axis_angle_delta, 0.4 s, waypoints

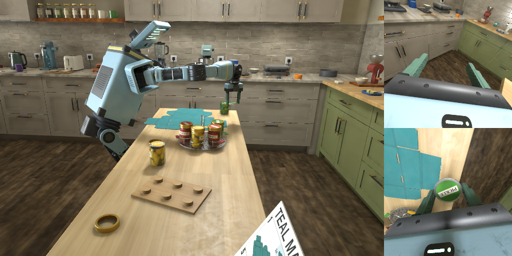R 560 -495 147, 0 0 -100, 96 -27 0, 65. L 589 279 251, 96 1 -27, 2 -100 0, 94. Base. Camera -623 -1780 553, 53 79 -32, 83 -56 1

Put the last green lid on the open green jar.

right position: 0.0 -0.1 -0.1; rotation: 0.91 -0.41 -0.09 0.1; gripper: 6.1
left position: 0.0 -0.1 0.0; rotation: 0.69 0.14 0.71 0.1
base: 0.0 0.5 0.7
